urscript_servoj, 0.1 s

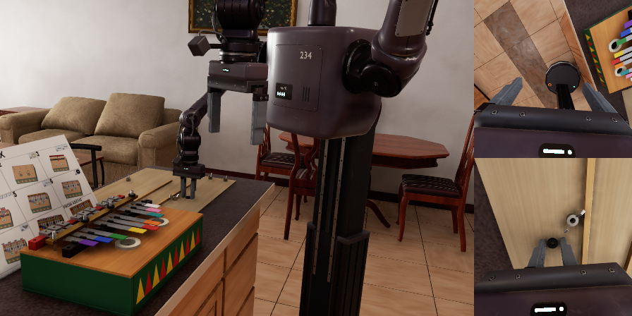R joints 90 125 -139 106 -42 -12 33, 107 -525 21, 1 0 -100, 54 -84 1, 26. L joints 143 31 -132 103 -71 41 152, 477 185 411, 0 0 -100, 0 -100 0, 110. Torso joints 918. Base. Camera 956 774 548, -62 -75 -24, -78 63 5
servoj([1.5775, 2.1793, -2.4181, 1.8454, -0.7389, -0.2063, 0.5782]) # right
rq_move(196) # right
servoj([2.5045, 0.5411, -2.3023, 1.7989, -1.2453, 0.7085, 2.6514]) # left
rq_move(0) # left
set_torso([0.918])
set_base([0.000, 0.000, 0.0000])

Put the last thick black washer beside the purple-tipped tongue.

rq_move(255) # right
set_base([0.000, 0.000, 0.0002])
